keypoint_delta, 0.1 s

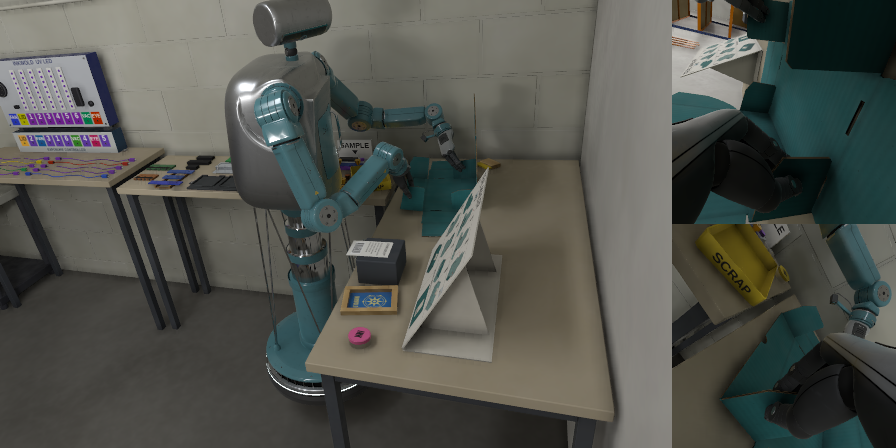R 152 746 1543, 29 96 2, 24 -9 97, 0, tips 15 38 124, 21 49 125, 5 51 125. L 362 764 1750, 54 82 -18, 24 6 97, 0, tips 16 -40 123, 21 -51 126, 4 -52 124. Base. Camera 811, -6 47 88, 99 12 0

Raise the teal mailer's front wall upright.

R527491493467508509467508509t503525489i498484491m500492496 L499509501498502502498502502t506470485i496534478m500505498 B500500500
